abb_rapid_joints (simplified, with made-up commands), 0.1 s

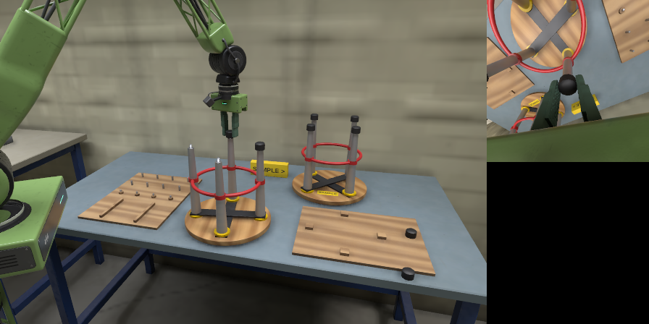R joints -17 30 118 0 32 -22, 702 193 252, 0 0 -100, -63 78 0, 28. Torso joints 655. Base. Camera 422 -827 584, 28 89 -37, 95 -31 -2
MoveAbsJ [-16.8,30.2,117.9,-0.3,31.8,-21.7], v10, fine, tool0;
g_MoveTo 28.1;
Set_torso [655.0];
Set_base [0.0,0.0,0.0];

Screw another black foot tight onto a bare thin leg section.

MoveAbsJ [-16.9,30.2,117.9,-0.4,31.9,-1.6], v10, fine, tool0;
g_MoveTo 20.4;
Set_base [0.1,0.0,0.0];
